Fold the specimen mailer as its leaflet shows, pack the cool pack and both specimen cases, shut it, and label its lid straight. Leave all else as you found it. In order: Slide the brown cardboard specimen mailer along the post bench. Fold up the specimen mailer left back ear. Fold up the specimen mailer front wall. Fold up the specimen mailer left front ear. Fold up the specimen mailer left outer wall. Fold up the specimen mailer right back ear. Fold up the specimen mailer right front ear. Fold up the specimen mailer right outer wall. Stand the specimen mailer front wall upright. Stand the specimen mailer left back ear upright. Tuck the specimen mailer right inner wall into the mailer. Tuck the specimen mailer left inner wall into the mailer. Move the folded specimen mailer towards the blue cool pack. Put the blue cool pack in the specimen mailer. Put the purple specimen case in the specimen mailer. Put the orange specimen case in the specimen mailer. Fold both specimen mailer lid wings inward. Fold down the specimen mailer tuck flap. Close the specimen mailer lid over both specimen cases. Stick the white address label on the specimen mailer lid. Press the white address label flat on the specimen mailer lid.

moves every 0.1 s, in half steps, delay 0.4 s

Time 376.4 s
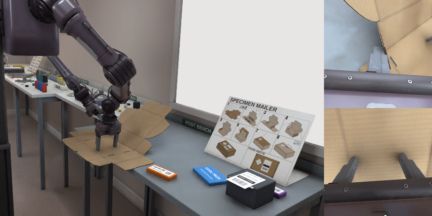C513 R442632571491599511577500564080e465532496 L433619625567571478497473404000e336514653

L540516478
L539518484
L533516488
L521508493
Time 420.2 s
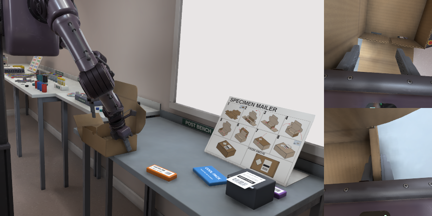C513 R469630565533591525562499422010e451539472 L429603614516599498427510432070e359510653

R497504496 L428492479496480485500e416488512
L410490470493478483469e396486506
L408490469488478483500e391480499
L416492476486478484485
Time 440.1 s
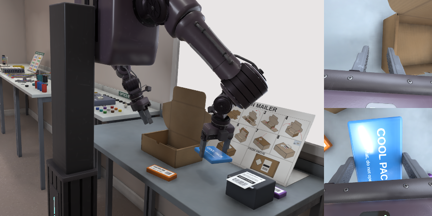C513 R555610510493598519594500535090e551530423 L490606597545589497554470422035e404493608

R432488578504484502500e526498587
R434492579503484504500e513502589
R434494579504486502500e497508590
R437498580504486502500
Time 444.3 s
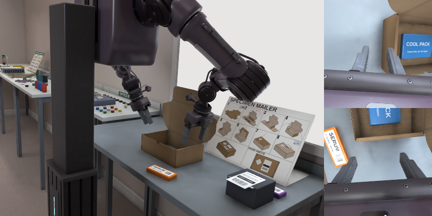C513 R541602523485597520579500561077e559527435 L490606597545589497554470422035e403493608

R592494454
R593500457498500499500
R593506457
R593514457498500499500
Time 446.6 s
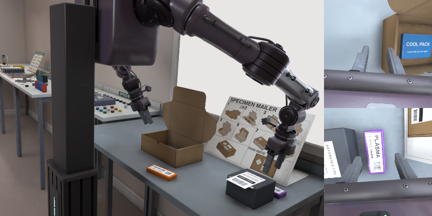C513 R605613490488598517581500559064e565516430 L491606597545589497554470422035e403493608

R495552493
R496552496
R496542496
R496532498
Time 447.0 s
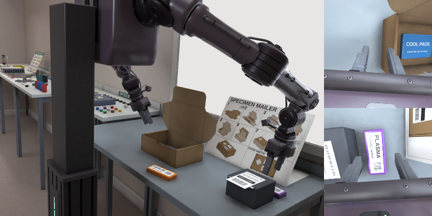C513 R605616489488598517581500559064e565517431 L490606597545589497554470422035e403493608

R498528499
R498524499
R499512497
R499502497
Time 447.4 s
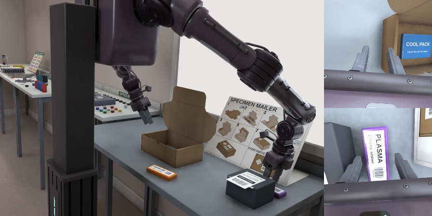C513 R604627488487598517581500559064e563521435 L491606597545589497554470422035e403493608

hold
R496498498500500500481
hold
hold
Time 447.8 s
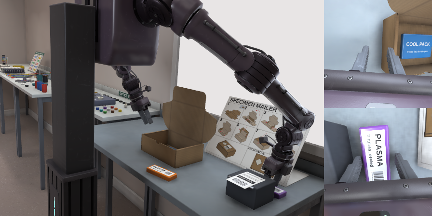C513 R604631488488598517581500559064e563523439 L490606597545589497554470422035e403493608

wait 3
R498494499
R500470500
R500442500500500500494
R500420500
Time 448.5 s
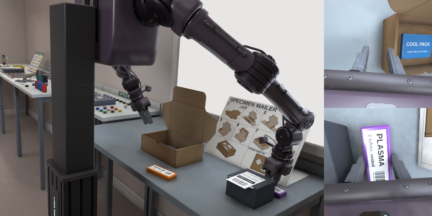C513 R604631488488598517581500559050e563523439 L490606597545589497554470422035e403493608

R500412500
R502422501
R500440500
R498466499
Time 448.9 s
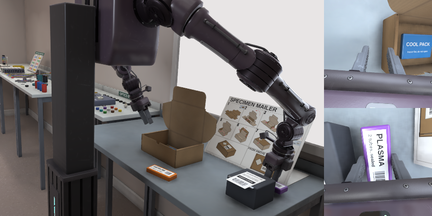C513 R604625489488598517581500559049e564520435 L491606597545589497554470422035e403493608

R498488499
hold
hold
R475492514
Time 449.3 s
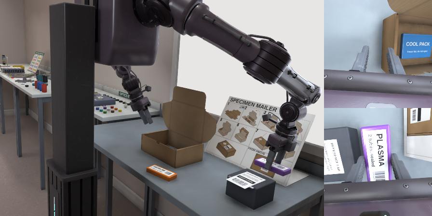C513 R605609489488598517581500559049e565514428 L490606597545589497554470422035e403493608

R451486531
R428480545502498501500e496500494
R417478550
R408480550502498501500
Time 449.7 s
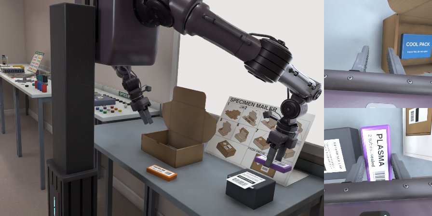C513 R605607489487598517581500559049e565514428 L491606597545589497554470422035e403493608

R404482548
R405484546504500502500
R404488544
R404490544501498503500
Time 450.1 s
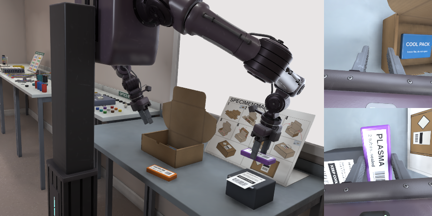C513 R591604498487598517580500560049e564514425 L491606597545589497554470422035e403492608

R405492546501498503500
R406494549
R409494553502498501500
R412496559504498502500e505516556
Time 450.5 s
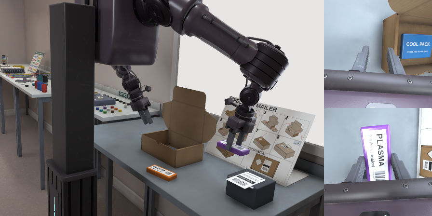C513 R570600509486597519580499560049e562517425 L490606597545589497554470422035e404493608

R415500563e507514566
R422502566
R427504571502498501500
R432508578
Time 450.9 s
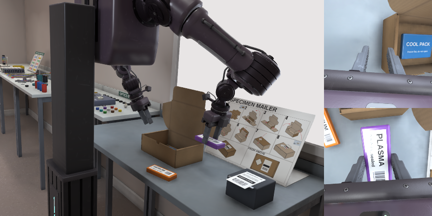C513 R547599521485597520579500561049e561524436 L490606597545589497554470422035e404493608

R437512580502500501500
R446514585502500501500
R454524582
R473552563498500499500
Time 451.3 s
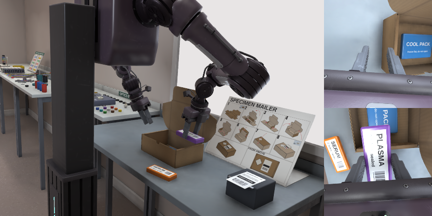C513 R532600535484597520579500562049e560529449 L490606597545589497554470422035e403493608

R491578536496500496500
R502584514496500494500
R506576501496500496500
R506556496
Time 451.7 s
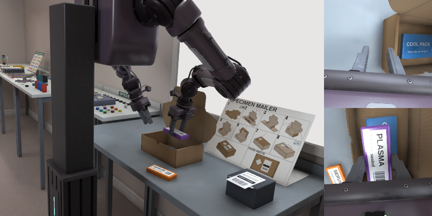C513 R520604554483596521578500562049e553533468 L490606597545589497554470422035e403493608

R502536496
R500518496501500498500
hold
hold
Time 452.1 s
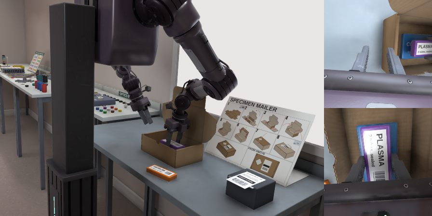C513 R519621560486598517578500562049e547535477 L490606597545589497554470422035e403493608

R500500496500500500513
hold
hold
hold
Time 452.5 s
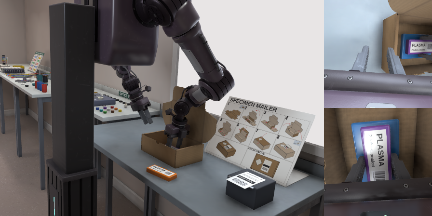C513 R519626560487598516578500562049e545536477 L490606597545589497554470422035e403493608

hold
hold
R499494497
R499478497502500501500
R497458496504500502500
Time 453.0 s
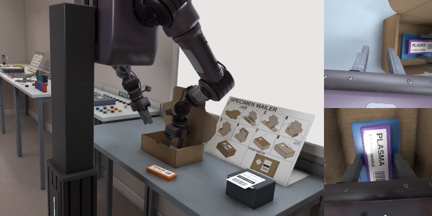C513 R519627559487598516578500562062e545536477 L490606597545589497554470422035e403493608

R496440494504500502500
R495428493504500504500
R495424493506500505500
R497426487504500504500 L499498493500502500505
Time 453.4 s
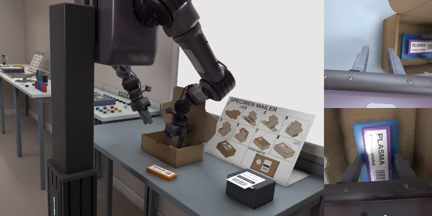C513 R519623559487598517578500562062e546536477 L490606597545589497554470422035e403493608

R513450457 L498492468502512501500
R531480424502500501500 L499486439505522503511
R546496409 L502482416509530504500
R553498408 L504480403510536503507
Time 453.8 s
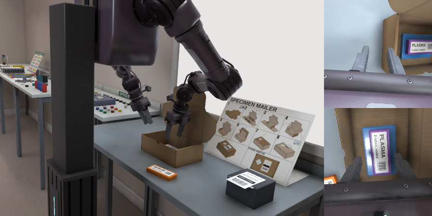C513 R518606558483596521578500562062e551534471 L490606597545589497554470421035e403493608

R559500413 L504484403510538503500
R561502419 L501490404511538505507e539518511
R562502421 L503494405509536504500e552522513
R564502422 L505498406509536504507
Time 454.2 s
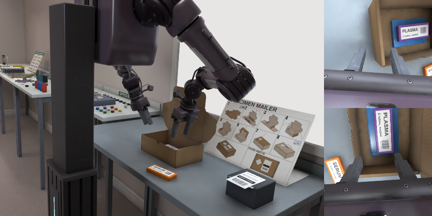C513 R526603543483596522578499562062e556533458 L491603583543590493539475412052e404493608

R564502420 L505502404509538504500
R566502421 L506504403509538504507
R564502420 L506510407509536504500
R565500423 L509516411510536503507e597548486
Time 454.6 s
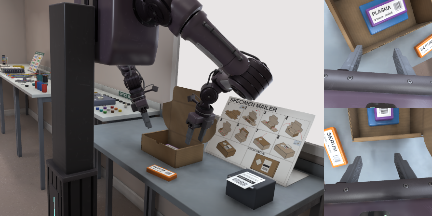C513 R540604525483596522578500562062e559527439 L492601562537592488514482403066e411497610

R563500424 L511524411510536503500e605548479
R560498429 L512528414509538504500
R547498441 L516532419509538504500
R534498459 L522536424509536504500
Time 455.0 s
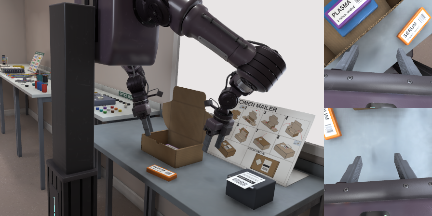C513 R554604508483596522578500562062e560519423 L493603542530594485486489402080e428506611

R515498479 L528542431509536504500
L533544438509536504500e588532437
L531540451507532504500e574520441
L528532467506524501500
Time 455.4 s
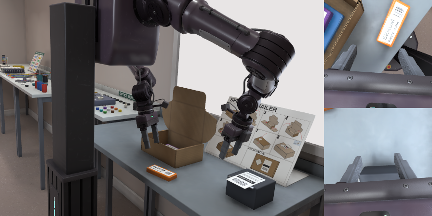C513 R567604494483596522578500562062e559511413 L497610523523596485458496409081e450517604

L513518482504514500500
hold
R497498501
hold
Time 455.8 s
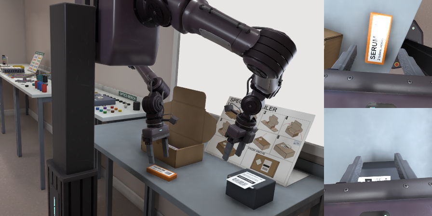C513 R568604492483596522578500562062e559510411 L505619511516598486437499422081e468525590

hold
hold
hold
L499498502
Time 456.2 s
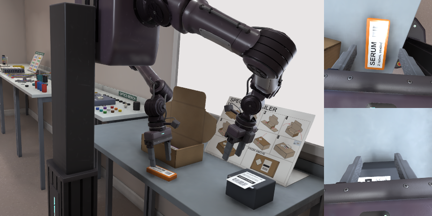C513 R568604492483596522578500562062e559510412 L506621510516598487434501425081e471526587

hold
hold
hold
L498526504
L499550506
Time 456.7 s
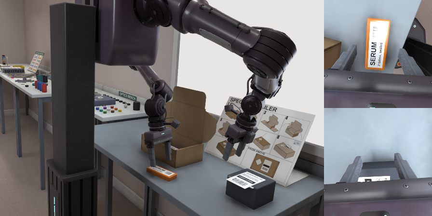C513 R568604492483596522578500562062e559510412 L506621510516598487434501425081e471526587

L498552504
L497540501
L497522501
hold
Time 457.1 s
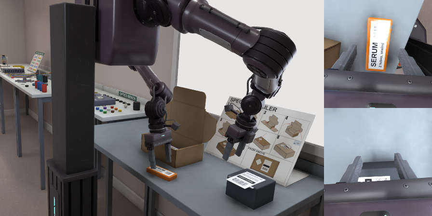C513 R568604492483596522578500562062e559510412 L506625510516598487434501425081e471527587

L497500501
L497500501500500500464
hold
hold
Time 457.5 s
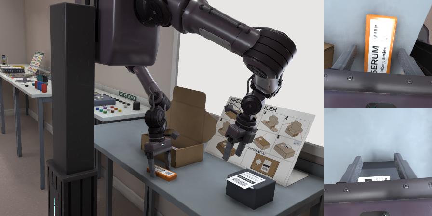C513 R568604492483596522578500562062e559510412 L506632510516598487434501425081e470529584

hold
hold
hold
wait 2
L498494499500500500494
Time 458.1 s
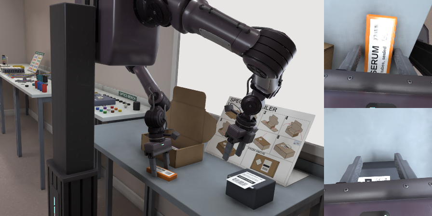C513 R568604492483596522578500562062e559510412 L506632510516598487434500425057e470530584

L498472499e507488508
L497448501e507480517
L497428501e504476520
L497420501e504476518
L497428501
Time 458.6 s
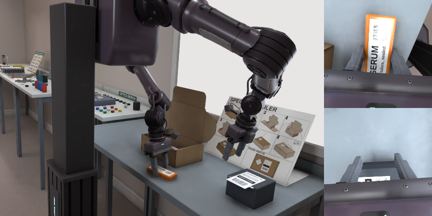C513 R568604492483596522578500562062e559510412 L506631510515598487434500425049e470529584

L497446501
L498470499
L498490499
hold
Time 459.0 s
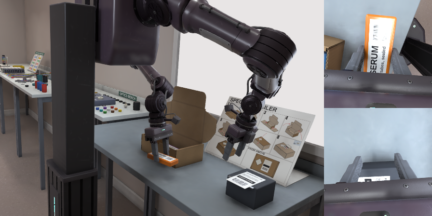C513 R568604492483596522578500562062e559509412 L506615510516598487434500425049e471525588

hold
L500488522498502499500
L503478548498506499500
L504472572496508498500
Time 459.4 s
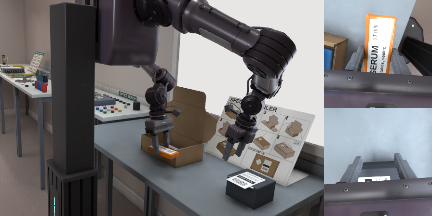C513 R568604492483596522578500562062e559510412 L506610510516598487434500425049e472523589

L506472586497508496500e455448558
L512476593497510496500
L513484594497510496500
L516490593497510496500
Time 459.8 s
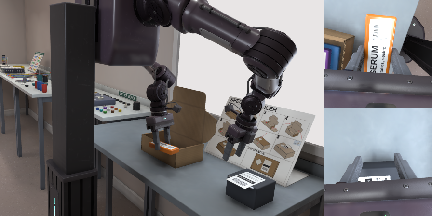C513 R568604492483596522578500562062e559510412 L507607517516598485432500427049e469520594

L518498594497510496500
L520504595498508499500
L520512593498508499500
L518536572502506501500e501494503
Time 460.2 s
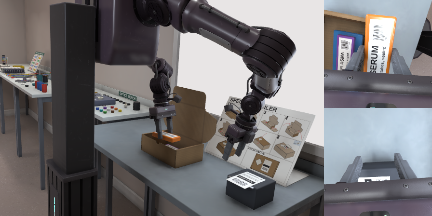C513 R568604493483596522578500562062e559509412 L510603538517597482427500432049e458509606

L513562549505504503500e525512490
L510570525507502504500
L504564509507500504500
L499548502
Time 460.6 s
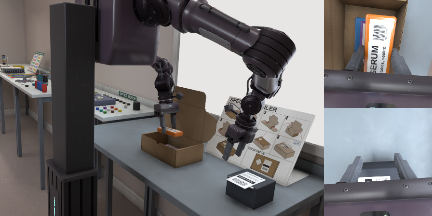C513 R568604492483596522578500562062e559509412 L515605558516596479423500437049e449504610

L497532501
L497514501
hold
hold
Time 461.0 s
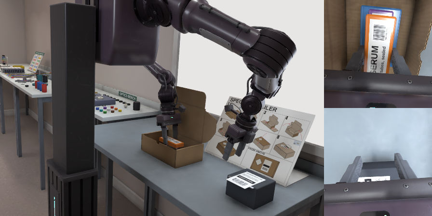C513 R568604492483596522578500562062e559509411 L517620563513598483422500438049e454508607

hold
L498500499500500500513
hold
hold
hold
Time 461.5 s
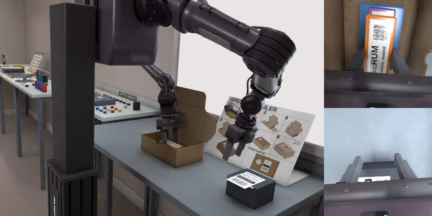C513 R568604492483596522578500562062e559509411 L517622563513598484422500438049e455510606

hold
hold
L496484498
L495456497496500498500
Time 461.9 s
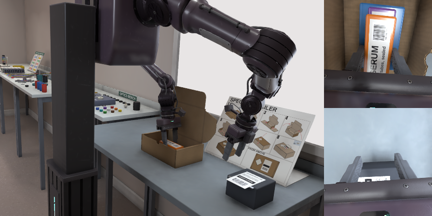C513 R568604492483596522578500562062e559509411 L517623563513598484422500438058e456510606

L493430496494500495500
R496498500 L489412495492500494500e464454527
R497496514504500504500 L469424495494500495487
R504492540513500513500 L436460499
